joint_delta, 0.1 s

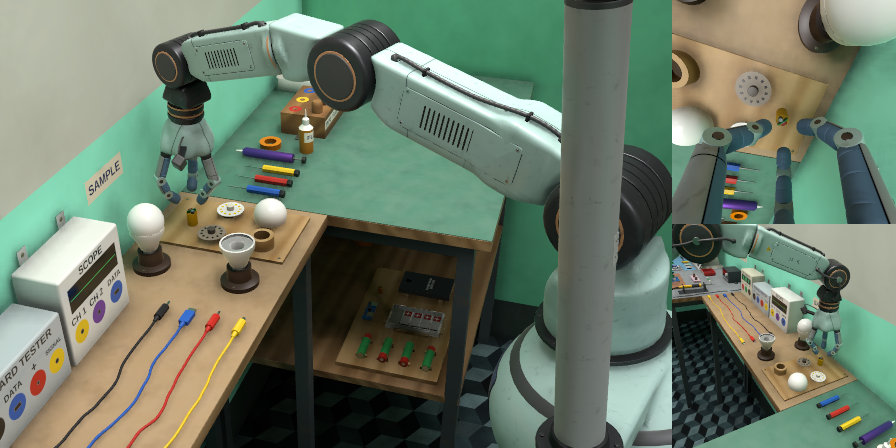R joints 3 64 38 0 67 -8, 702 -31 73, 8 0 -100, 99 9 8, 34, tips 0 -25 146, 22 13 147, -22 12 147. Torso joints 286. Camera -241 869 828, 48 -69 -54, -82 -57 0

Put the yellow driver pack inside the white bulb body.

R500517504500479500501t500500500i500500500m500500500
